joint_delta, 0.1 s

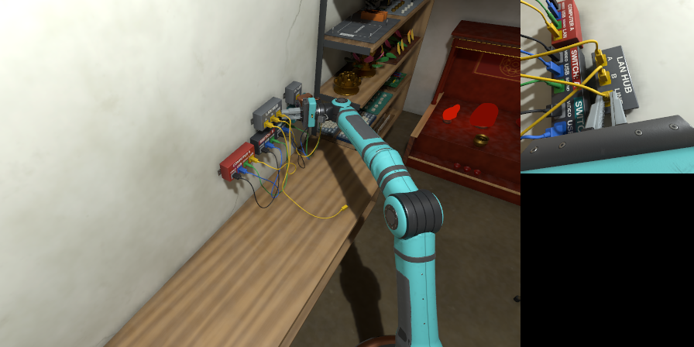R joints 38 26 70 91 83 -6, 893 -377 355, 71 70 0, 0 0 100, 12. Camera 213 448 1037, 52 -51 -68, -74 -68 -6

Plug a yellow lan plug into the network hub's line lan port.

R500499500495499504513
